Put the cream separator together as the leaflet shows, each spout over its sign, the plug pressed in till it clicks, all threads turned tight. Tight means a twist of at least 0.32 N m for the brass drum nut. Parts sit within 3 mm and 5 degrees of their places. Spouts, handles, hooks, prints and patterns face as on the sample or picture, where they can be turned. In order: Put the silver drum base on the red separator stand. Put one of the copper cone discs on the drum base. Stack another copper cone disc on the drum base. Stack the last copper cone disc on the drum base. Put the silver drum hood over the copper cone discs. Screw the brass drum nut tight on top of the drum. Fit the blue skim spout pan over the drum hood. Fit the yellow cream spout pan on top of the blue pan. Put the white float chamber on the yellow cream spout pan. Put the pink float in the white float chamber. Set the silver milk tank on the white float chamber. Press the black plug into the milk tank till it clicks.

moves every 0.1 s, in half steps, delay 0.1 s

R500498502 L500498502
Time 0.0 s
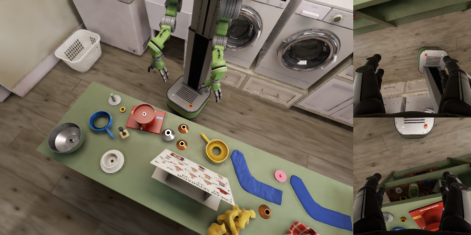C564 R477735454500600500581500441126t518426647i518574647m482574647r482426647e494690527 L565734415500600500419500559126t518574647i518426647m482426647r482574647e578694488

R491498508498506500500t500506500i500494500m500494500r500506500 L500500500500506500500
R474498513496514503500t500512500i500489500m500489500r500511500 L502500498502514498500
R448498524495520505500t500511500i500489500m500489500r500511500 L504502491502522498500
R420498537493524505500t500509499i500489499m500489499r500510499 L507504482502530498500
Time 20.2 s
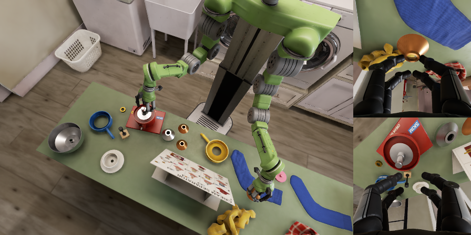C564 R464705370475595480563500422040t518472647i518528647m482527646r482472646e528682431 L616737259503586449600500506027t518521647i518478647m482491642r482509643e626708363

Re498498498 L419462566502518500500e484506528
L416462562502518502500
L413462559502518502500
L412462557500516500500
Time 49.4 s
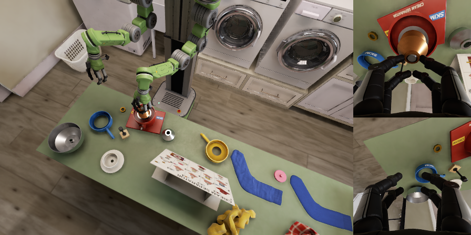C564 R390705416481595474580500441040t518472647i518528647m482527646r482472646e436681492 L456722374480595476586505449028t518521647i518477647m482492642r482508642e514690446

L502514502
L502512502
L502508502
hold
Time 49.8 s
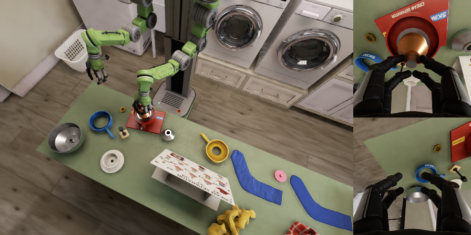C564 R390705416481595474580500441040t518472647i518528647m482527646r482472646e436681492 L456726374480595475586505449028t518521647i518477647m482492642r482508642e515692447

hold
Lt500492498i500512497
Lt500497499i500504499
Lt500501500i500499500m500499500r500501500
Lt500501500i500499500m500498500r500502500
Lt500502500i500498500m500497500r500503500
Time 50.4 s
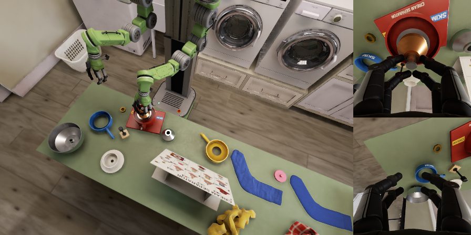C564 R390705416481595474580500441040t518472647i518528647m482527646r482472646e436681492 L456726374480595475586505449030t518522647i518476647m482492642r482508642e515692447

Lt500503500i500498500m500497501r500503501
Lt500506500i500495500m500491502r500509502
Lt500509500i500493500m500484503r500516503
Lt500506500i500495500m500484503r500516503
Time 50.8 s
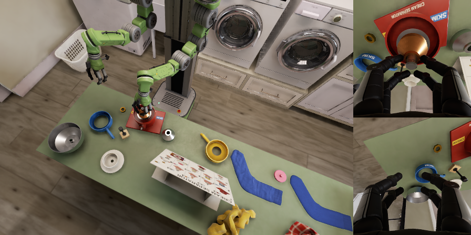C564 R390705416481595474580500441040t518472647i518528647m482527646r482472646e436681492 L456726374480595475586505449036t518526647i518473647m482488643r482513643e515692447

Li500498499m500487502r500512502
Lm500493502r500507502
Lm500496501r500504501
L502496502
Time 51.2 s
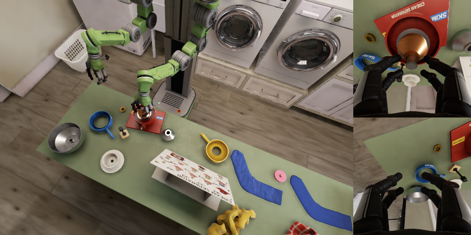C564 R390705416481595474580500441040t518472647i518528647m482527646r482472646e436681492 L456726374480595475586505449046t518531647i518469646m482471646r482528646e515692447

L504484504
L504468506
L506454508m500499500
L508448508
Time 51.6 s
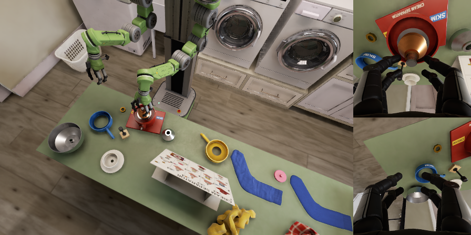C564 R390705416481595474580500441040t518472647i518528647m482527646r482472646e436681492 L457723374480595475586505449046t518531647i518469646m482470646r482530647e515691447

L506456508
L504468506
L504482504
hold
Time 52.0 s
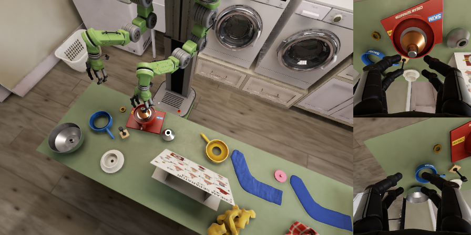C564 R390705416481595474580500441040t518472647i518528647m482527646r482472646e436681492 L457714376480595475586505449046t518531647i518469646m482469646r482530647e514687446

hold
hold
L516488494500492500500t500503500i500497500m500497500r500504500
L536480485500482498500t500504500i500495500m500495500r500506500
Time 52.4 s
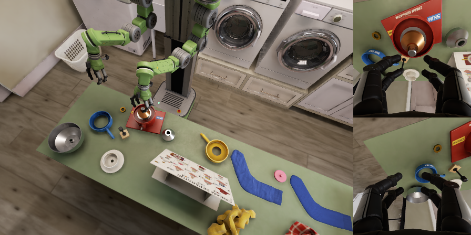C564 R390705416481595474580500441040t518472647i518528647m482527646r482472646e436681492 L458714376480595475586505449047t518532647i518469646m482469646r482530647e514686446

L565486470500476498500t500504500r500505500
L585502458500476498500
L594522449498476498500
L592542449496474498500
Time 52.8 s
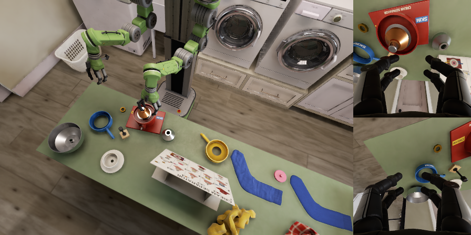C564 R390705416481595474581500441040t518472647i518528647m482527646r482472646e436681492 L472712368486595473593504464055t518536647i518464646m482465646r482535647e518685445

L586556448496474498500
L579560450496472498500
L573564452496470498500
L563568454494472498500
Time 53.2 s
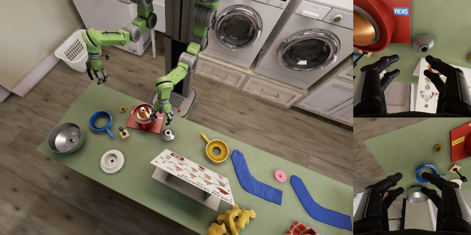C564 R390705416481595474580500441040t518472647i518528647m482527646r482472646e436681492 L490724357493595469599502483055t518536647i518464646m482464646r482536647e525691443

L541562463494478498500
L521550477496486498500
L506528488
hold
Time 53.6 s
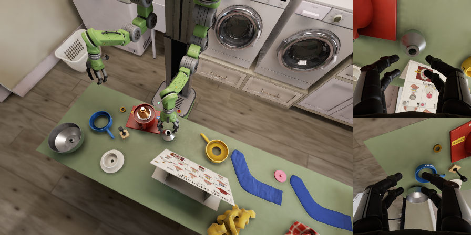C564 R390705416481595474580500441040t518472647i518528647m482527646r482472646e436681492 L498737350499594466600500497055t518536647i518464646m482464646r482536647e527695441

L500498502
hold
L500502502
L500518496500498500500
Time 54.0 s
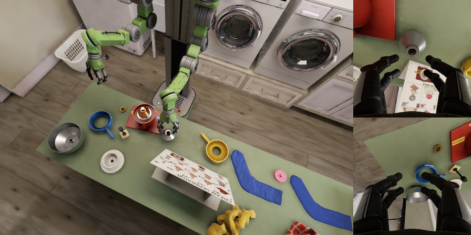C564 R390705416481595474580500441040t518472647i518528647m482527646r482472646e436681492 L498737349499594466600500497055t518536647i518464646m482464646r482536647e527696441

L500536490
L502544488
L502540488
L502530492
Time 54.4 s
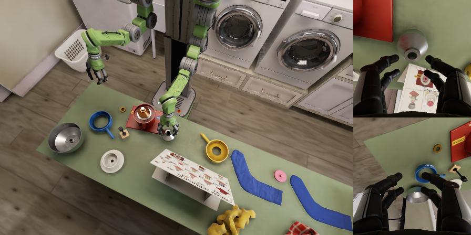C564 R390705416481595474580500441040t518472647i518528647m482527646r482472646e436681492 L498745347499594466600500498055t518536647i518464646m482464646r482536647e527697440

L500520494
L500508498
hold
hold
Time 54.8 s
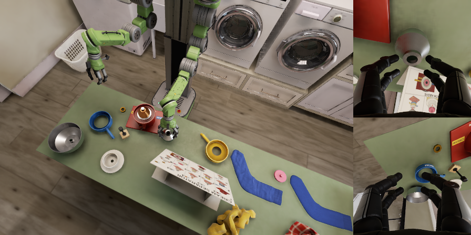C564 R390705416481595474580500441040t518472647i518528647m482527646r482472646e436681492 L498749346499594466600500498055t518536647i518464646m482464646r482536647e527698439

Lt500494500i500505500m500505500r500494500
Lt500489500i500511500m500511500r500489500
Lt500488500i500511500m500512500r500488500
Lt500495500i500511500m500511500r500493500
Li500501500m500505500r500494500
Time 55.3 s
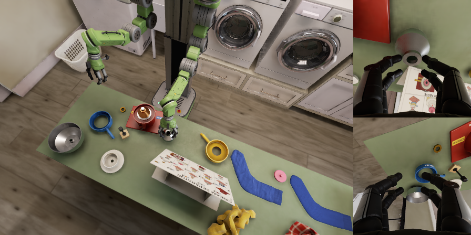C564 R390705416481595474580500441040t518472647i518528647m482527646r482472646e436681492 L498749346499594466600500498038t518527647i518472646m482473646r482527647e527698439

Lt500497499i500503499r500497499
Lt500490497i500510497m500508497r500490497
Lt500485496i500518495m500515495r500484494
L500486502t500484495i500521494m500516494r500483494
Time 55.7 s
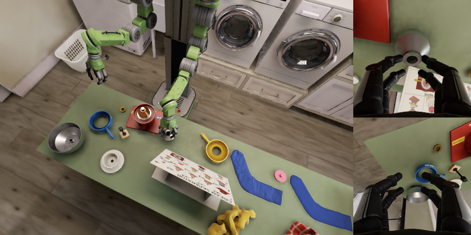C564 R390705416481595474580500441040t518472647i518528647m482527646r482472646e436681492 L498749346499594466600500498036t518525647i518473646m482479646r482521646e527698439

L498460502500502500500t500484495i500522493m500512495r500487495
L490432508500508500500i500523493m500506498r500494498
L477410517500516500500
L465402527500520500500
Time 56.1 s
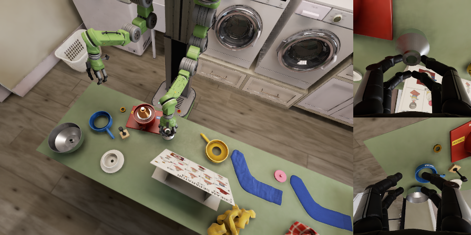C564 R390705416481595474580500441040t518472647i518528647m482527646r482472646e436681492 L497741346498594466600500496034t518524646i518474646m482493641r482506641e527696439

L455402535500524500500
L449408539500524498500
L445410538500524498500t500486495i500521493m500502499r500498499
L439412540502524500500
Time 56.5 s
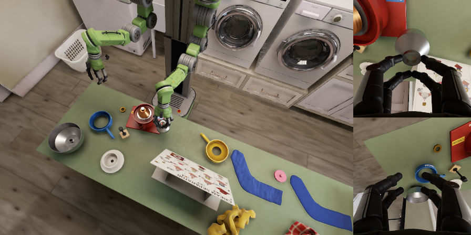C564 R390705416481595474580500441040t518472647i518528647m482527646r482472646e436681492 L488722352493594466598500480034t518524646i518474647m482493641r482506641e524689440

L437414544502524500500
L435422548500524500500
L428432552500524500500
L424452558502526500500
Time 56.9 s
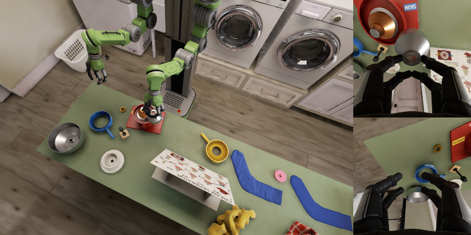C564 R390705416481595474580500441040t518472647i518528647m482527646r482472646e436681492 L474705361488594467593499463034t518524646i518474647m482493641r482506641e518681441

L422476564502528500500
L434500556500526500500
L457522537500522500500
L481526517502514502500
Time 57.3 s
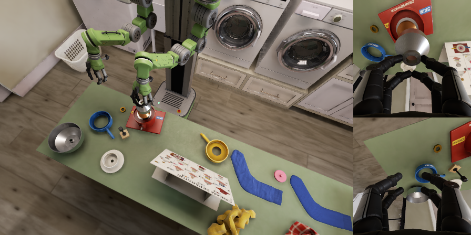C564 R390705416481595474580500441040t518472647i518528647m482527646r482472646e436681492 L459699373483594470584499446034t518524646i518474647m482493641r482506641e512678444

hold
L504502502
hold
hold
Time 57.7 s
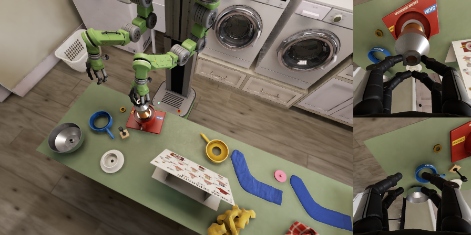C564 R390705416481595474580500441040t518472647i518528647m482527646r482472646e436681492 L456703375480594472581500441034t518524646i518474647m482493641r482506641e512680445

L504514500
L506534500502500502500
L506552500
L504558500
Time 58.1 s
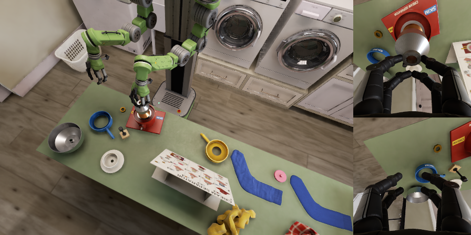C564 R390705416481595474580500441040t518472647i518528647m482527646r482472646e436681492 L456706375479594473581501441034t518524646i518474647m482493641r482506641e513682446

L502560502
L502552502
L502536502
L502524502
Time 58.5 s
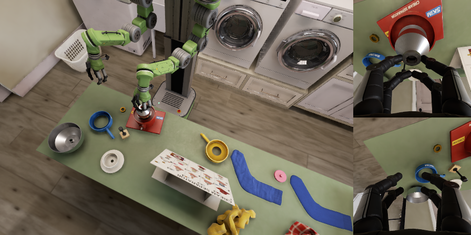C564 R390705416481595474580500441040t518472647i518528647m482527646r482472646e436681492 L456718375479594473581501441034t518524646i518474647m482493641r482506641e515688447

L502516502
L502514502t500486496i500522493
Le498522496
Le498516496
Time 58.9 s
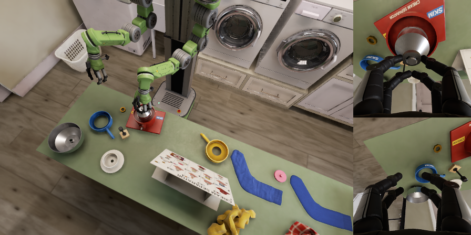C564 R390705416481595474580500441040t518472647i518528647m482527646r482472646e436681492 L456723375479594473581501441034t518524646i518474647m482493641r482506641e516691448

L502498502
Lt500486496i500520493m500501500r500499500
Lt500490497i500515496m500500501r500500501
Lt500497499i500505499m500501500r500499500
Lt500501500i500499500m500500499r500500499
Lt500501500i500499500m500499499r500501499
Lt500502500i500498500m500498500r500502500
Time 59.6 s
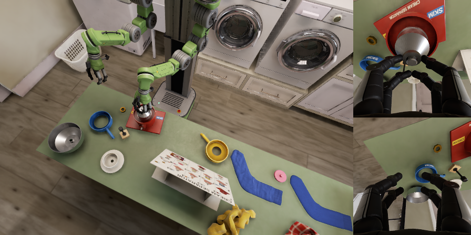C564 R390705416481595474580500441040t518472647i518528647m482527646r482472646e436681492 L456723375479594473581501441037t518526647i518472647m482492642r482507641e515692448

Lt500502500i500498500m500497500r500503500
Lt500505500i500495500m500491502r500509502
Lt500510500i500490500m500480504r500521504
Lt500508499m500478504r500522504
Lt500504500i500496500m500483503r500518503
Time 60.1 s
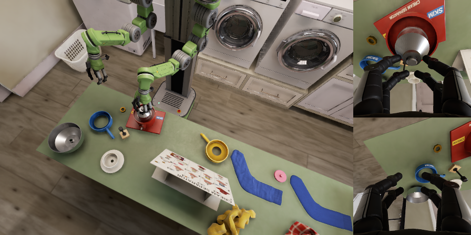C564 R390705416481595474580500441040t518472647i518528647m482527646r482472646e436681492 L456723375479594473581501441048t518531647i518467647m482483643r482516643e515692448

Li500501500m500490502r500510502
Lm500495501r500505501
L504496502
L506478506r500502500
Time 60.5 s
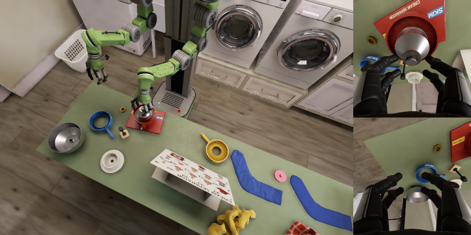C564 R390705416481595474580500441040t518472647i518528647m482527646r482472646e436681492 L456723375479594473581501441056t518535647i518464647m482466647r482534647e515692448

L506460508m500499500
L506452508
L506458506
L504474504
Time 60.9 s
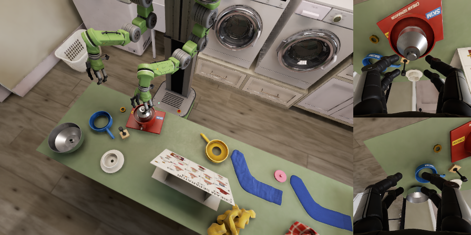C564 R390705416481595474580500441040t518472647i518528647m482527646r482472646e436681492 L457717376479594473581501441055t518535647i518464647m482465647r482535646e515689448

hold
hold
R510510496504492498500t500501500i500499500 L524492511500494500500
R520524487506484496500t500505499i500494499m500495499r500506499 L551486520500486500500
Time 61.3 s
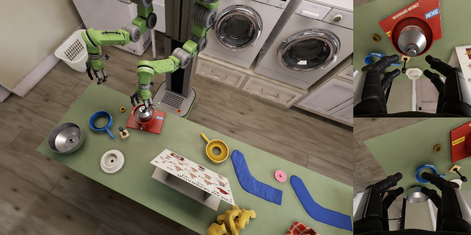C564 R390705416481595474580500441040t518472647i518528647m482527646r482472646e436681492 L457714376479594473581501441055t518535647i518464647m482465647r482535646e515688447

R537546473510476494500t500501500i500498500m500499500r500501500e498502490 L581484522502482500500e537516525
R551564461512472492500 L603490521502482500500
R559578456516472492500 L614498517500484498500
R559580454518474493500i500501500 L618506513500484498500
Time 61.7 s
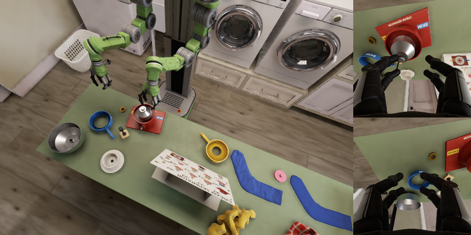C564 R396715411489597479589500454035t518474647i518525646m482525646r482474646e437682489 L472711380482594471587502451055t518535647i518464647m482465647r482535646e523691453

R557582454518472493500i500501500 L616510511500482498500
R555582456516470492500 L612512509500482498500
R551584459516470494500 L590508509500484498500
R545584465514470496500 L564506508500486498500
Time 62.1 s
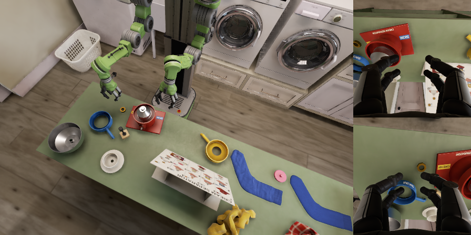C564 R409733401497600491596500473037t518473647i518526646m482526646r482474646e437683478 L496713382486594469592501461055t518535647i518464647m482465647r482535646e534694461

R531572479510478498500 L532502505500490498500
R514556490506486500500 L510500504
R504530498502492500500 L502498504
L500498504500500500500
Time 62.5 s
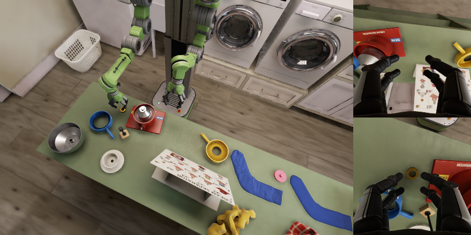C564 R416748396500600500599500489037t518473647i518526646m482526646r482474646e438686470 L504714383489594468595500468055t518535647i518464647m482465647r482535646e537695464

hold
hold
L502500502
hold
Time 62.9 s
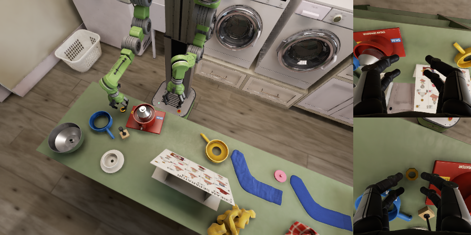C564 R416749396500600500600500491037t518473647i518526646m482526646r482474646e438686470 L504714383489594468595500468055t518535647i518464647m482465647r482535646e537695464

R500500500
hold
hold
Re498514494
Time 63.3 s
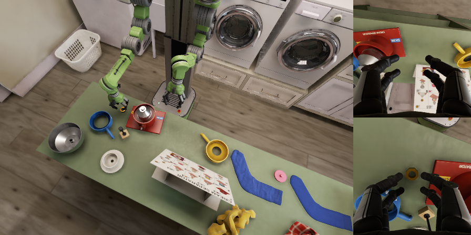C564 R416750396500600500600500491037t518473647i518526646m482526646r482474646e438686470 L504714383489594468595500468055t518535647i518464647m482465647r482535646e537695464

Re498514494
hold
R500510502
R500530502
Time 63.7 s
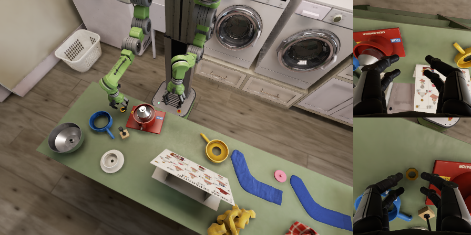C564 R416750396500600500600500491037t518473647i518526646m482526646r482474646e438688470 L504714383489594468595500468055t518535647i518464647m482465647r482535646e537695464

R500544504
R500544504
R500538504
R500528502
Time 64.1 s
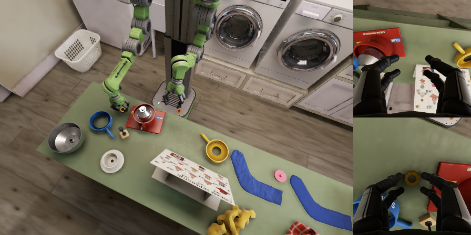C564 R416757396500600500600500491037t518473647i518526646m482526646r482474646e438690470 L504714383489594468595500468055t518535647i518464647m482465647r482535646e537695464

R500516502
hold
R502500502
hold
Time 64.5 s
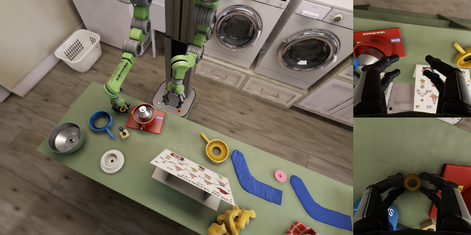C564 R415762396500600500600500491037t518473647i518526646m482526646r482474646e438692470 L504714383489594468595500468055t518535647i518464647m482465647r482535646e537695464

hold
Rt500506500i500495500m500495501r500505500 Lt500505500i500495500m500495500r500505500
Rt500512500i500489500m500490501r500511500 Lt500511500i500489500m500489500r500511500
Rt500509500i500492500m500492500r500509500 Lt500516500i500484500m500484500r500516500
Rt500509497i500487496m500487496r500513496 Lt500517500i500482500m500482500r500518500
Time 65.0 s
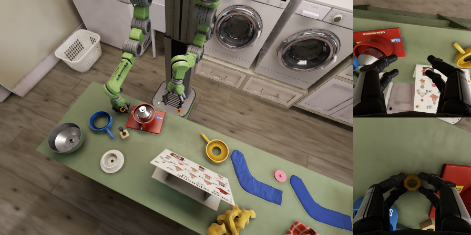C564 R416762396500600500600500491023t518481647i518520647m482520647r482480647e438692470 L504714383489594468595500468069t518543647i518458647m482458647r482542647e537695464

Rt500518491i500474487m500474487r500526488 Lt500515500i500485500m500484500r500515500
Rt500522488i500469483m500470483r500530484 Lt500509499i500490499
Rt500520490i500471485m500472485
Rm500473487r500527486 Lr500502500
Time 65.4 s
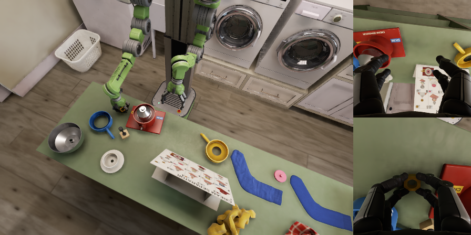C564 R416762396500600500600500491014t519486645i518515645m482514644r482486645e438692470 L504714383489594468595500468102t518560647i518441647m482441647r482559647e537695464

hold
hold
R500486502500498500500 L494504506496500502500
R500464502500494500500 L480514513490500504500
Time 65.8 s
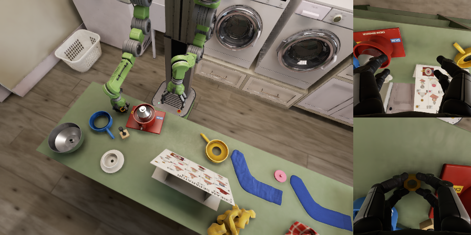C564 R416762396500600500600500491014t519486645i518515645m482514645r482486645e438692470 L504714383489594468595501468104t518560646i518440646m482440647r482560647e537695464

R502448500500484500500 L459528525486502504500
R506442498500472500500 L439540534484502506500
R510442496500464500500t499522489i500468483m500469483r500531483 L423546538480502507500
R514446492500462500500t499525487i500464479m500466479r500535479 L415546536476502509500
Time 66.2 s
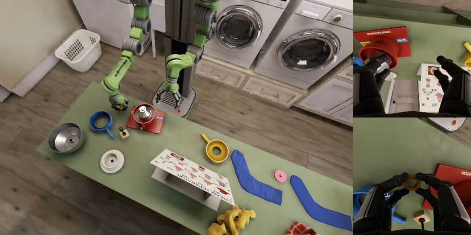C564 R416751395500600500600500506014t519486645i518515645m482514645r482486645e438689470 L494721388485590458594500467104t518560646i518440646m482440647r482560647e538702471

R516450488500460500500t499527484i500461475m500462476r500538475 L417540528474502509500
R516454488500460500500 L425528518470502511500
R518458489500462500500e504488484 L438516508466500513500e510516516
R520460487500462500500 L450508503466500515500
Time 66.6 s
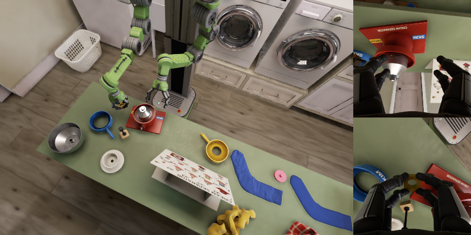C564 R420742393500600500594500534013t519487644i518515645m482514645r482486644e439685468 L477728392479578441594500466104t518560646i518440646m482440647r482560647e540710478

R522460487500460500500 L458500499464502515500
R524460489500462500500 L464498497464502513500
R526460487500462500500 L466496495466502513500
R526462485500462500500 L470496497466502513500
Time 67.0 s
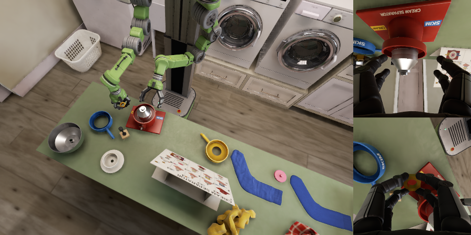C564 R424733390500600499581500559013t519487644i518515645m482514645r482486644e441682465 L468728391473559424594500466104t518560646i518440646m482440647r482560647e544713483

R526464485500462500500 L478498503466502513500
R530464487500462500500 L488504516466502513500
R534464487500460500500 L497506524470502511500
R534464487500460500500 L505508526476502509500
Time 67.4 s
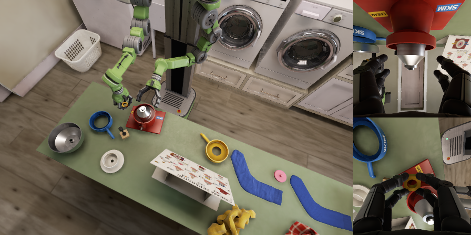C564 R430726386500600500561500579013t519487644i518515645m482514645r482486644e443678462 L464728392468537413594500465104t518560646i518440646m482440647r482560647e548717486

R536466487500462500500 L507506518486502506500
R534466487500462500500 L504504508494502504500
R536470489500462500500
R536472489500462500500 L500500502
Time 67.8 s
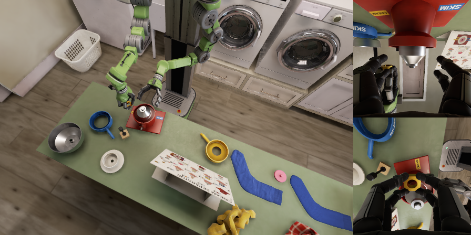C564 R438719383500600500536500593013t519487644i518515645m482514645r482486644e446674458 L465729394465528410593500464104t518560646i518440646m482440647r482560647e553718488

R536474489500462500500
R538476491500462500500
R538480495500462500500
R538480495500460500500
